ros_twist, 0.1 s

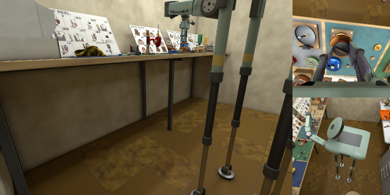R 730 -371 899, 0 0 -100, -28 96 0, 45. Base. Camera -223 732 802, 78 -55 -30, -58 -81 -2

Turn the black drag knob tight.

twist: {linear: {x: -0.001, y: -0.004, z: -0.001}, angular: {x: 0.00, y: 0.00, z: -1.97}}
gripper: {position: 0.038}
cmd_vel: {linear: {x: 0.000, y: 0.000}, angular: {z: 0.00}}
